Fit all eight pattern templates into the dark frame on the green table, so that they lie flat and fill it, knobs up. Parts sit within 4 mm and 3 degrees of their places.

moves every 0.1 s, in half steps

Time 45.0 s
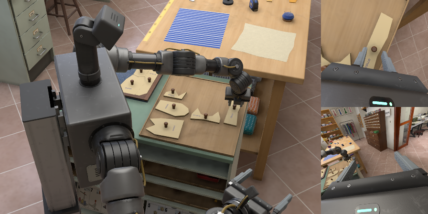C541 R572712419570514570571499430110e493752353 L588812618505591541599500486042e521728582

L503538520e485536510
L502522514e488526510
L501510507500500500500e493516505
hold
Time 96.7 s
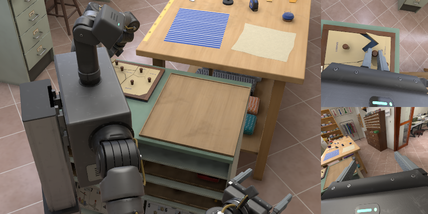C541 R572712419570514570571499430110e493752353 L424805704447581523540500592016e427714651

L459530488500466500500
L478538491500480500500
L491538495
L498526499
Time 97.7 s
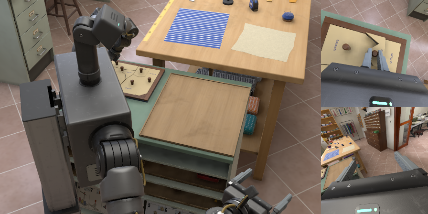C541 R572712419570514570571499430110e493752353 L420813702444581516528500596016e432720651

L499504502
L501508503497500501500e519502499
L501510503e519506499
L502508501
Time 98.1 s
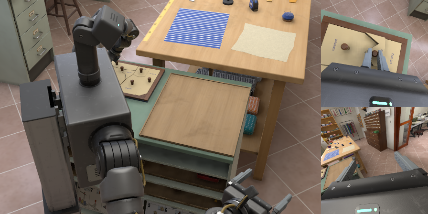C541 R572712419570514570571499430110e493752353 L420814703444582515528501596016e435721651

L498510499
L498510499
L500508500
L500506500
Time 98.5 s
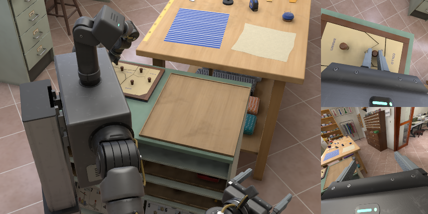C541 R571711419570514570571499430110e493752353 L420816702444581515528501596016e436723650

hold
L500502500
hold
hold
L500502500500500500512
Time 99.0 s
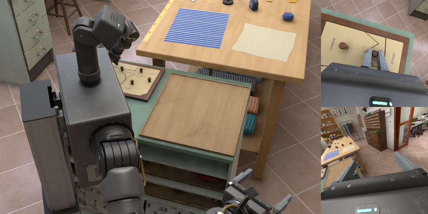C541 R572712419570514570571499430110e493752353 L420817702444581516528501596016e436723650

hold
hold
hold
L500494500500500500514
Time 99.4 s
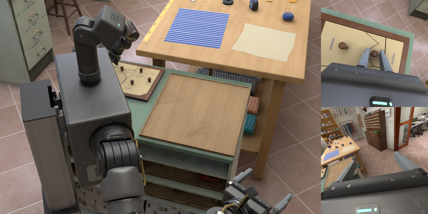C541 R572712419570514570571499430110e493752353 L420817702444581516528501596035e436723650

L500482500
L503464499
L504442497500502500500
L515440497500510500500
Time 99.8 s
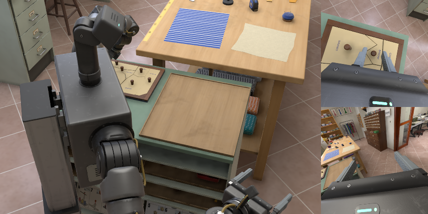C541 R572712419570514570571499430110e493752353 L421808702444582517529501596042e432718651

L530450495500520500500
L550468490501534503500
L570480487501546503500
L587488485501554503500
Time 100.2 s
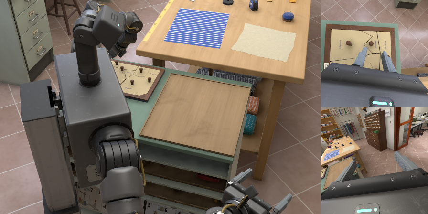C541 R572712419570514570571499430110e493752353 L432802700450581531554501584042e426712651

L592490483502558501500
L596490480502560501500
L594490479502560501500
L597490479502560501500
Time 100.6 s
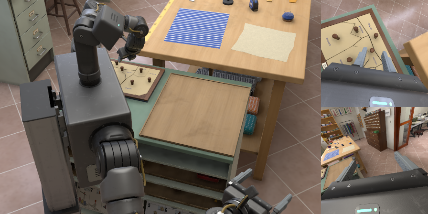C541 R572712419570514570571499430110e493752353 L453799696468580551585501553042e426711651

L600490478502562501500
L599490479502562501500
L598490477500560500500e501490503
L598490477501560498500
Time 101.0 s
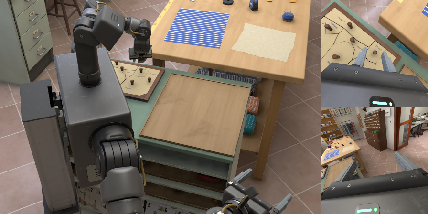C541 R572712419570514570571499430110e493752353 L474797691492579561599501511042e427710652

L599488475503560499500
L598488472503562499500
L600490473501562498500
L598490472501560498500
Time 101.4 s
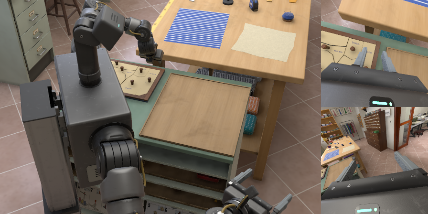C541 R572712419570514570571499430110e493752353 L495795686520578559594501467042e426710652

L597490470502560496500
L597488470500560496500
L593488470499560497500
L582490473501552498500
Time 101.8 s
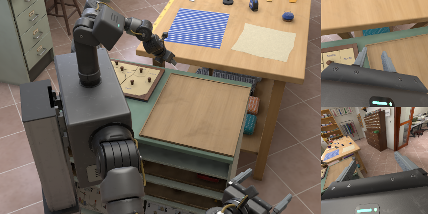C541 R572711419570514570571499430110e493752353 L513793680541577548575500434042e427710652

L565494480501540498500
L543496486499528497500
L523498491499516497500
L508500497
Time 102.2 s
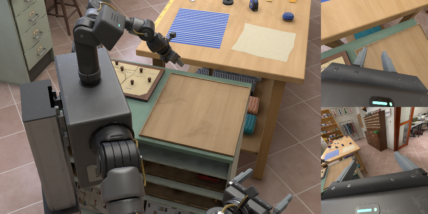C541 R572712419570514570571499430110e493752353 L523792677552577538559500419042e430711652

L503500499500502500500
hold
hold
hold
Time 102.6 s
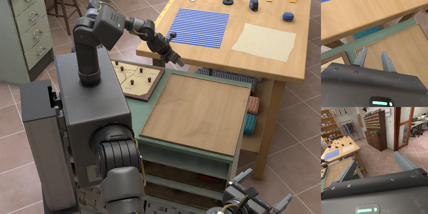C541 R572712419570514570571499430110e493752353 L523792677552577538559500419042e430711652

hold
hold
hold
hold
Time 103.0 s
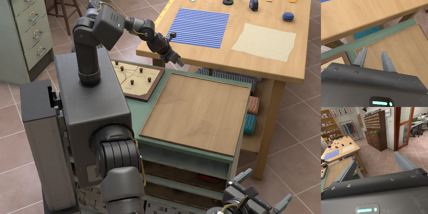C541 R572712419570514570571499430110e493752353 L523792677552577538559500419042e430711652

done
